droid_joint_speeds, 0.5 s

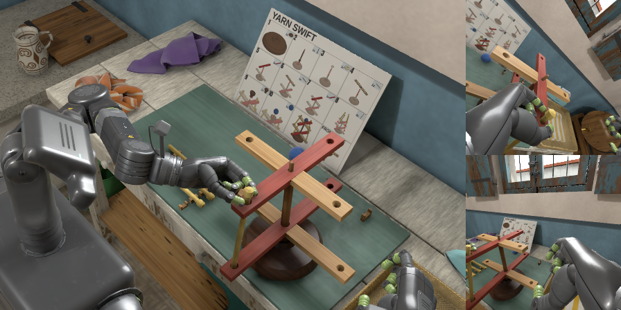R joints 66 108 -49 106 154 -51 -13, 384 -387 325, 13 70 -71, 94 14 31, 33, tips 15 13 110, 15 80 110, 7 43 74, -10 40 66, -21 39 60. L joints 82 29 -71 139 26 -69 158, 378 -98 295, 10 -98 -18, -97 -14 22, 14, tips 15 -26 124, 15 -67 126, 6 -43 74, -10 -40 66, -22 -39 59. Torso joints 238. Base. Camera -108 -576 1119, 48 50 -72, 73 -69 0

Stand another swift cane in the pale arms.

[0.00, 0.00, 0.00, 0.00, 0.00, 0.00, 0.00, 0.65, 0.000, 0.000, 0.000, 0.000, 0.000, 0.000, 0.000, 0.000, 0.000, 0.000, 0.000, 0.000, 0.000, 0.000, 0.000, 0.08, 0.39, 0.42, 0.08, 0.76, 0.04, -0.51, 1.00, 0.002, -0.027, -0.006, 0.004, 0.028, -0.008, 0.000, 0.001, -0.003, 0.000, -0.002, -0.004, 0.002, 0.000, -0.002, -0.001, 0.000, 0.000, 0.000]
